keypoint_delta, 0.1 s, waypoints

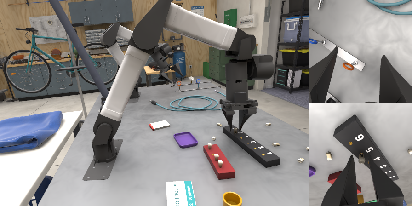R 225 287 540, -2 97 -24, 98 -2 -19, 24. L 104 231 1085, 52 82 -24, -83 41 -39, 75. Camera 326, -3 32 95, 100 9 0

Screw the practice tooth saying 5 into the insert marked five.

R485500499529499480526499526 L500500500
